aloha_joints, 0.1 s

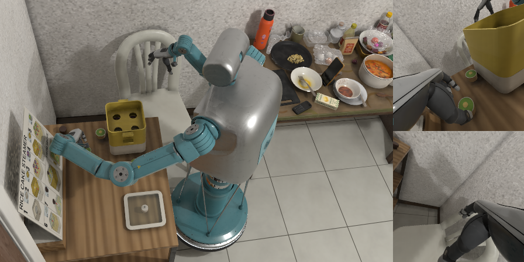R joints 29 13 -13 126 9 -108 19, 480 -201 132, 0 0 -100, 100 0 0, 96, tips 15 -12 123, 21 106 124, 4 106 125. L joints 57 44 -38 59 94 -81 -47, 542 328 68, -25 -18 -95, -62 78 2, 36, tips 15 -12 124, 15 -83 126, 6 -44 73. Torso joints 292. Base. Camera -186 1049 1624, 18 -55 -81, -88 -46 12
[1.003, 0.767, -0.671, 1.028, 1.640, -1.407, -0.814, 0.38, 0.015, -0.012, 0.124, 0.015, -0.083, 0.126, 0.006, -0.044, 0.073, 0.507, 0.226, -0.232, 2.206, 0.155, -1.877, 0.335, 1.00, 0.015, -0.012, 0.123, 0.021, 0.106, 0.124, 0.004, 0.106, 0.125, 0.292, 0.000, 0.000, 0.000]

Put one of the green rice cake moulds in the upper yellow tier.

[1.003, 0.767, -0.671, 1.028, 1.640, -1.407, -0.814, 0.42, 0.015, -0.009, 0.124, 0.015, -0.085, 0.126, 0.006, -0.044, 0.075, 0.507, 0.226, -0.232, 2.206, 0.155, -1.877, 0.335, 1.00, 0.015, -0.012, 0.123, 0.021, 0.106, 0.124, 0.004, 0.106, 0.125, 0.292, 0.000, 0.000, 0.000]
